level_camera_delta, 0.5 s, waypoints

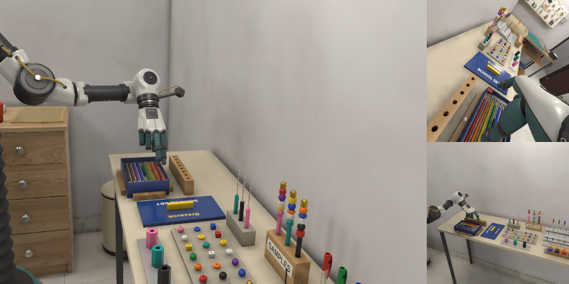R -143 391 1120, 2 100 -1, 30 -1 -95, 96, tips 15 -12 123, 23 104 125, 6 107 125, -10 40 66, -21 39 60. Base. Camera 494, 2 29 96, 100 -5 0

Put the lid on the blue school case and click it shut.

R505504499500500501500t500500501i500502499m500500500l500500500 B530408499
